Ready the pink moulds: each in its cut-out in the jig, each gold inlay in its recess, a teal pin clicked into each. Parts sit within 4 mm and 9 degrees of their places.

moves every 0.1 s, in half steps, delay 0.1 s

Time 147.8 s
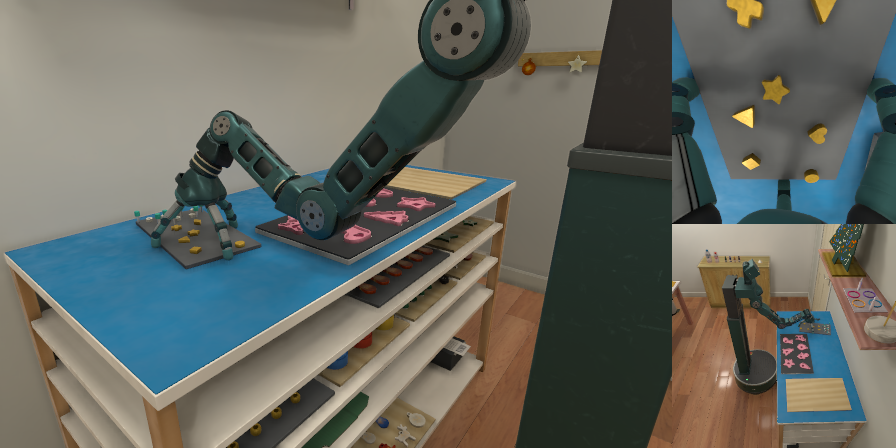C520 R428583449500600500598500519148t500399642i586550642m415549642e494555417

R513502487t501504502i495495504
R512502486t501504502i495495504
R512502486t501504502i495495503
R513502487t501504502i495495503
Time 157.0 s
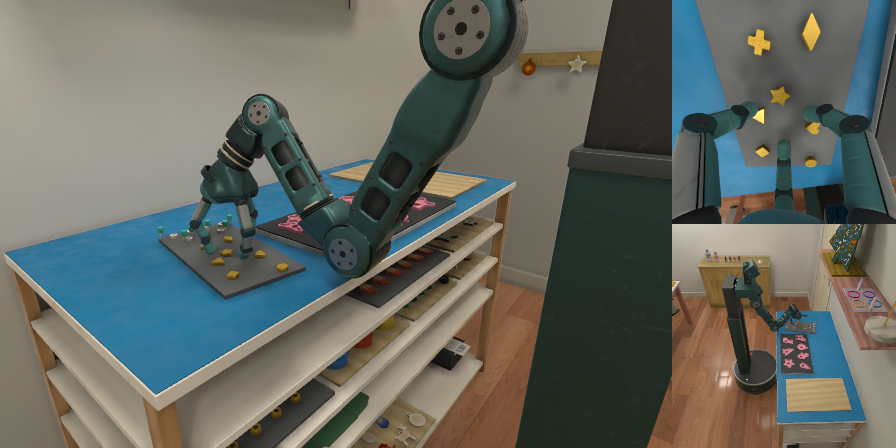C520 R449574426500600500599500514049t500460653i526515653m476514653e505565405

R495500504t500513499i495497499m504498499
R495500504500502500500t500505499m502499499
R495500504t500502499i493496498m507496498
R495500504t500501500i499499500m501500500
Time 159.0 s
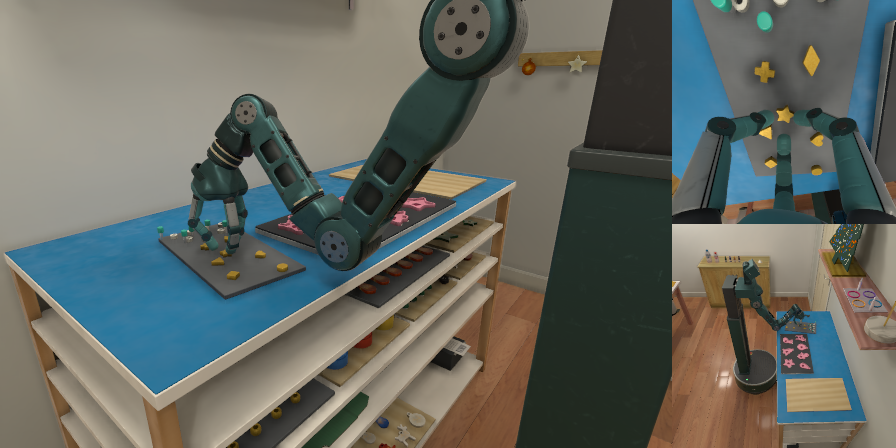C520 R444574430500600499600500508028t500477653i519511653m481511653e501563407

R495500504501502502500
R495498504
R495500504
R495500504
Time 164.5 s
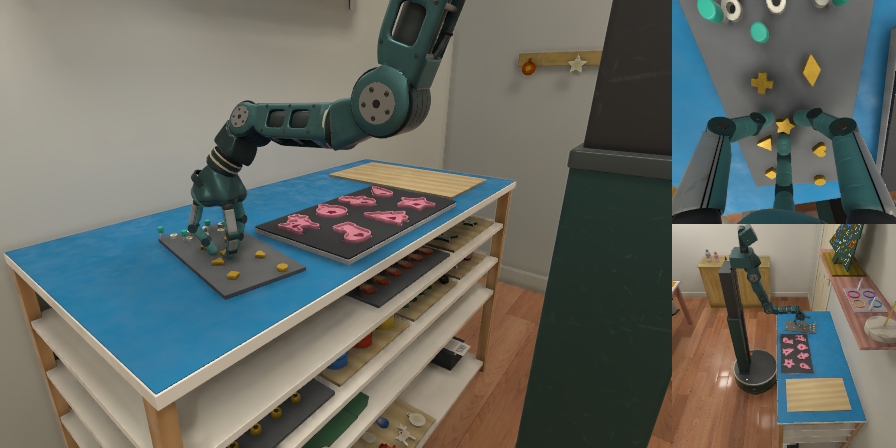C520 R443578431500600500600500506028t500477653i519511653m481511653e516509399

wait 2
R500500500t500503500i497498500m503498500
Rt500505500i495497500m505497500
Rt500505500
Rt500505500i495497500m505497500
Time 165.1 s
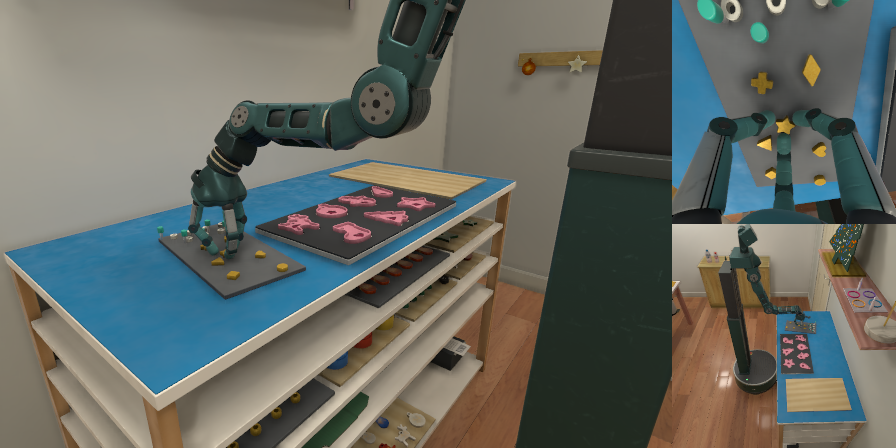C520 R443578431500600500600500506022t500481653i517510653m484509653e516509399

Rt500505500i495497500m505497500
Rt500502499i497499499m503498499
Rt500502498i497498497m504498497
Ri497498497
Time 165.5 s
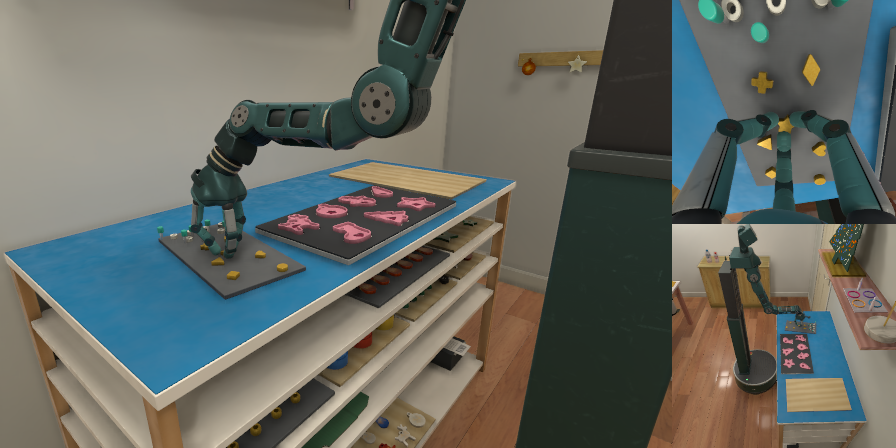C520 R443578431500600500600500506017t500483653i515508653m485509654e516509399

Rt500502499
hold
hold
R500492500
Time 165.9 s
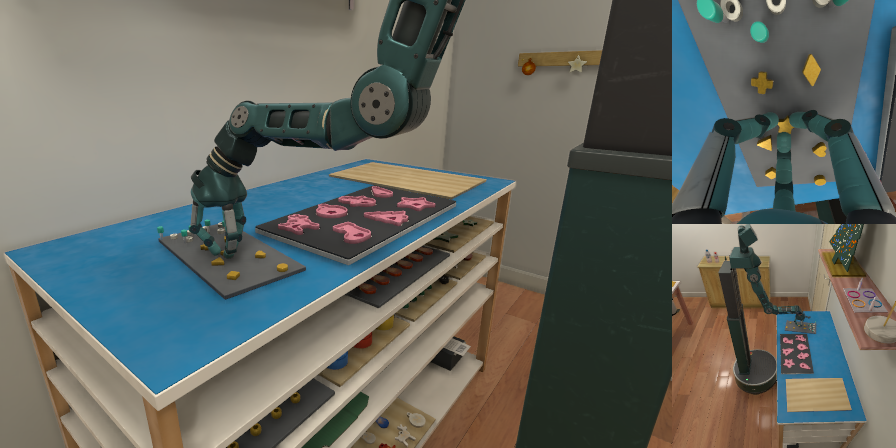C520 R443578431500600500600500506017t500483652i514508652m485509652e516509399

R500482500
R504466505
R510454513
R524458527500498500500
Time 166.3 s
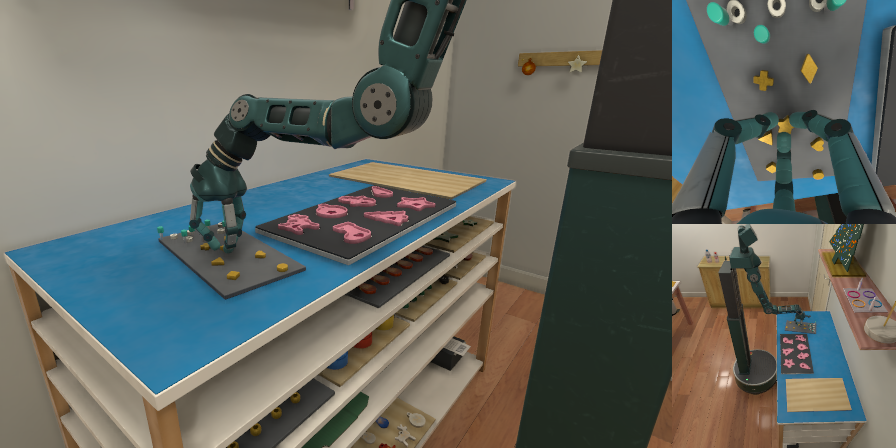C520 R443573432500600500600500506017t500483652i514508652m485509652e517509398

R538468546500496500500
R557482567500494500500
R568494581499494498500
R574500589499492498500
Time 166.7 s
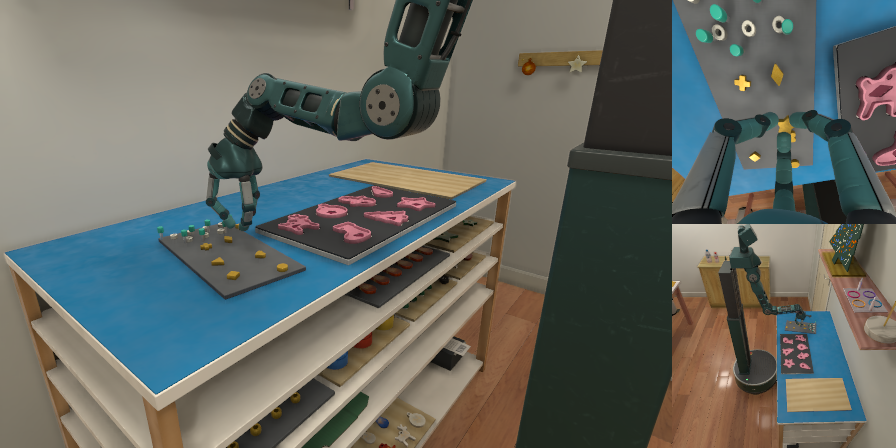C520 R453567443499600500600501510017t500483652i514508652m485509652e520510402

R575500594502492499500
R578500594502492499500
R577500593502492499500
R575500591500494500500
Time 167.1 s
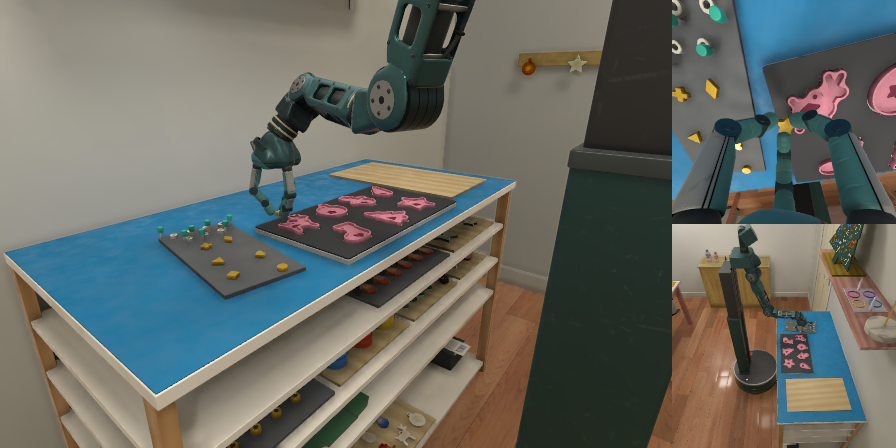C520 R470567463500600500599500516017t500483652i514508652m485509652e523507412

R575500591499494498500
R572502586500492497500
R563504575502494499500
R548514556502496499500
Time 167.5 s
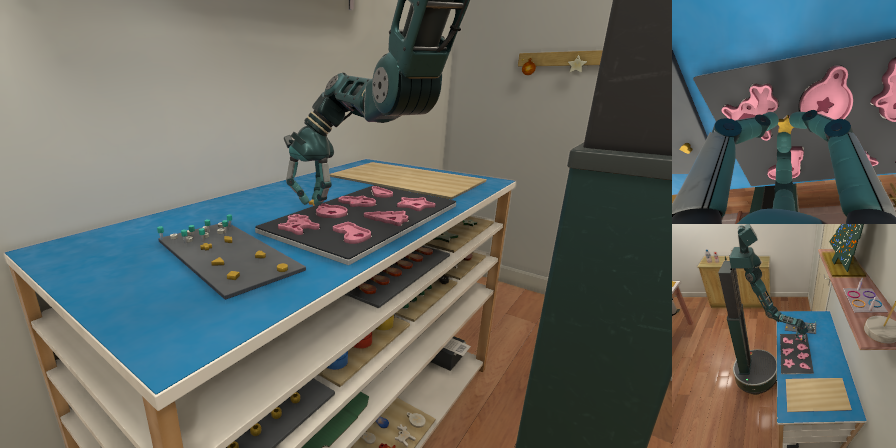C520 R486567482500600499598500521017t500483652i514508652m485509652e525502426

R532524538
R516526521500498500500
R506520508
Ri498499499m503498499
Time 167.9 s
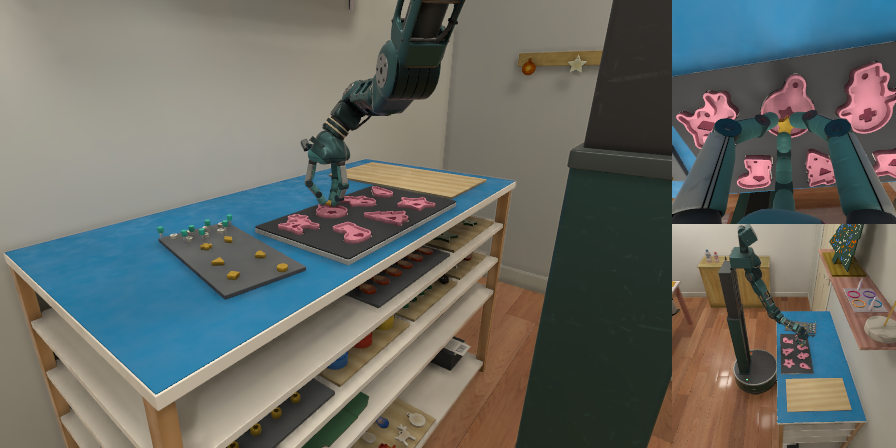C520 R492572490500600499597501523017t500483652i514508652m485509652e526498432

hold
R499500498
hold
hold
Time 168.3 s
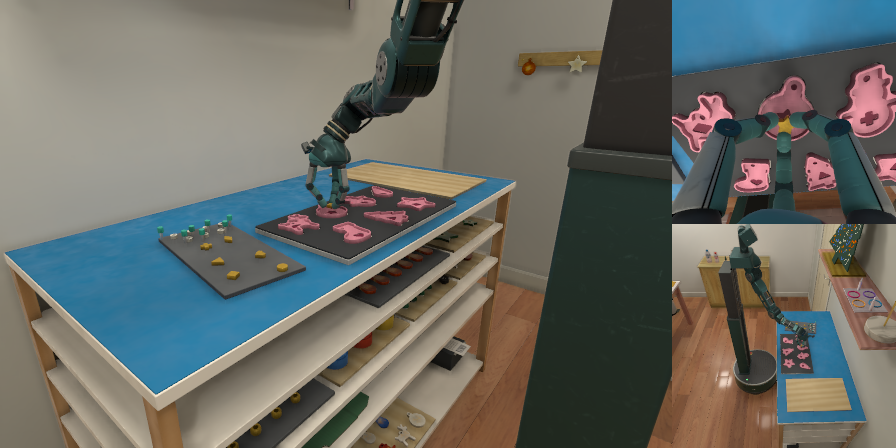C520 R492573490500600500597500523018t500483652i515508652m485509653e526498432

hold
hold
R500506500500502500500
R500512500
R498512501500502500500
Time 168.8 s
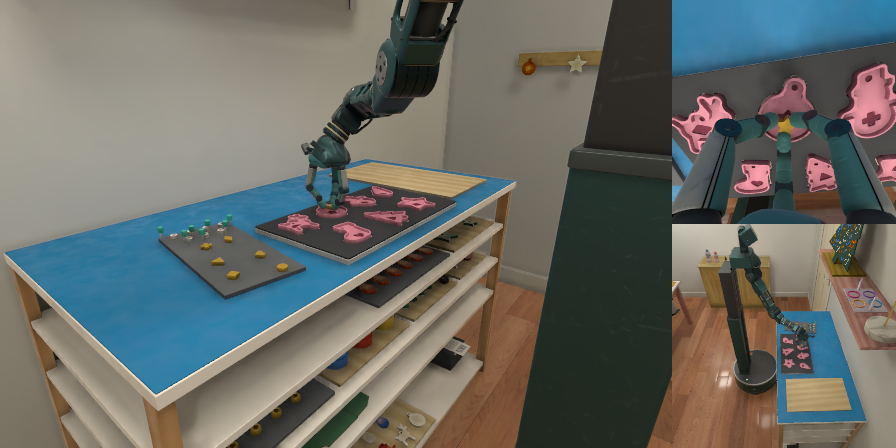C520 R492574490500600500598500522018t500483652i515508652m485509653e525498432

R498508501
R500506500
R500504500i498500500m503498499
Rt500501500i499500500m501499500
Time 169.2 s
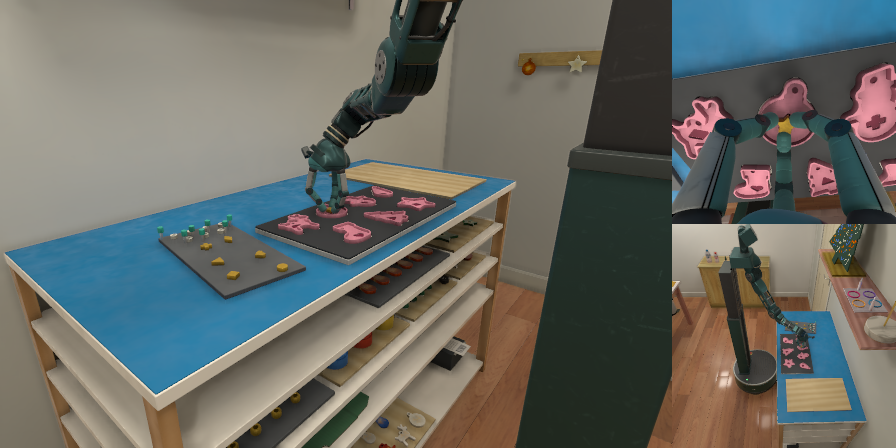C520 R492576490500600500598500521018t500483652i515509652m485509653e525497433

Rt500499500i501500500m499500500
R500500500t500498500m499501500
Rt500498500i502501500m498501500
Rt500497500i503501500m497502500
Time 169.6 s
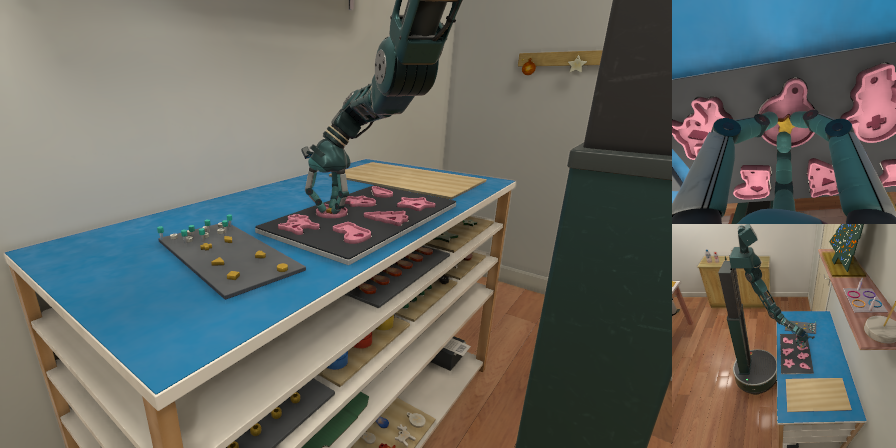C520 R492576490500600500598500521020t500482653i516509653m484509653e525497433

hold
hold
hold
hold
hold
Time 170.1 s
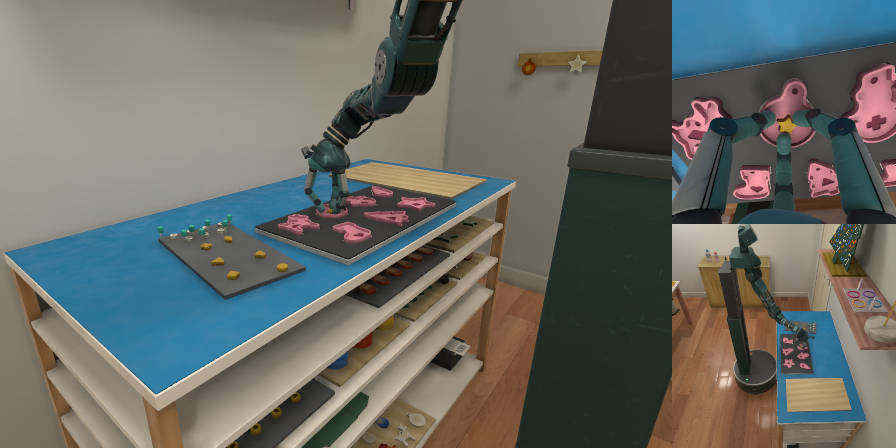C520 R492576490500600500598500521026t500479653i518510653m482511653e525497433

R500496500
R500490500
R500486500
R500486500
R502492499
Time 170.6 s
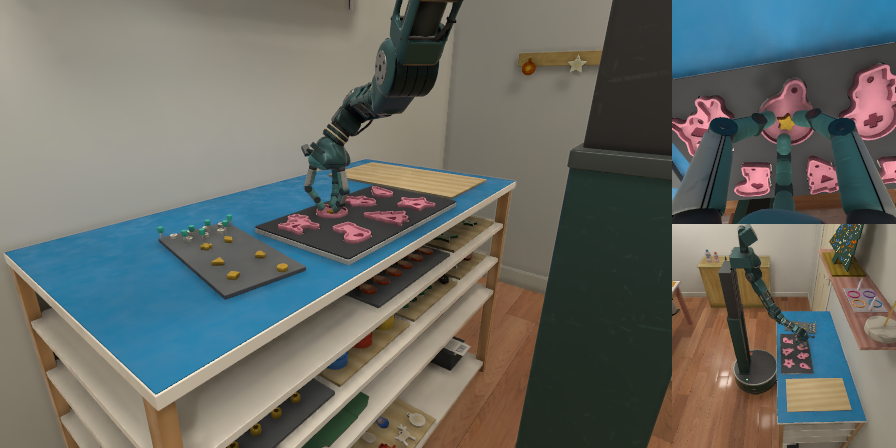C520 R492573490500600500598500521026t500479653i518510653m481511653e526498432

hold
R500500500
hold
R498498501t500501499i499499499m502499499
R500490500t500503499i497498498m504498498
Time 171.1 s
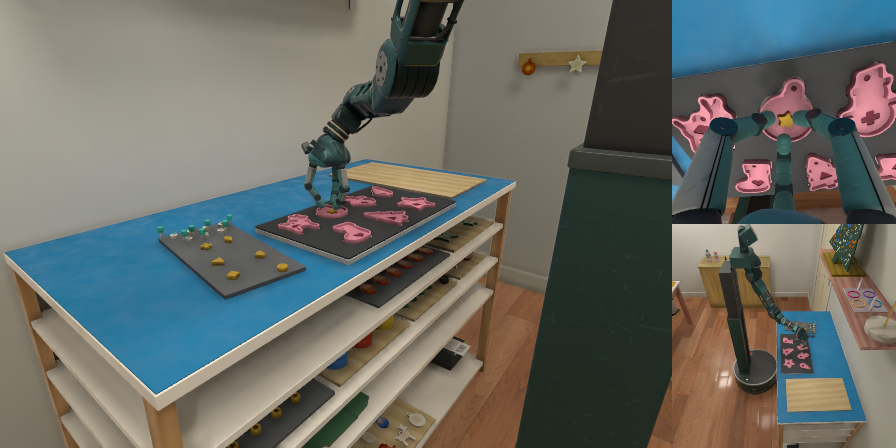C520 R492573490500600499598500521025t500480652i518510652m482511653e526498432

R499482498t500501500i499500500m501499500
R495476491500496500500t500501499i498499499m502499499
R485472481500488500500t500501500
R471482459500476500500t500500501i500500501m500500501
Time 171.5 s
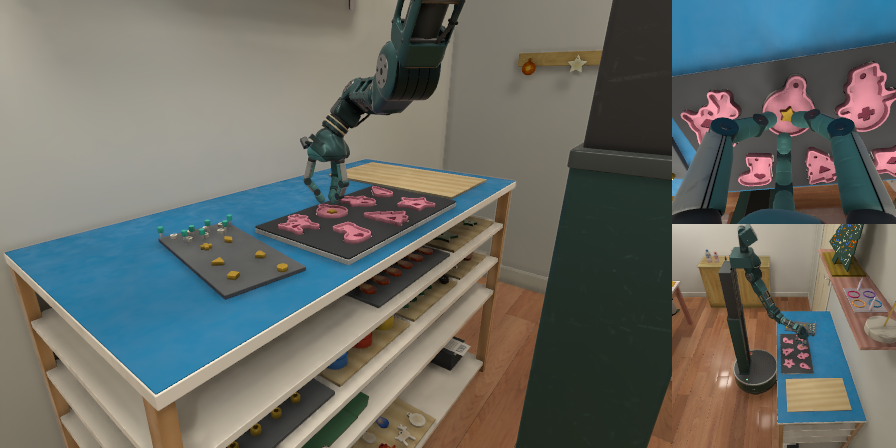C520 R490568488500600500597500525020t500481651i516509651m484509652e525499430

R455494439500462500500t500499501
R439500418500450500500
R430500403500442500500
R426500398500440500500
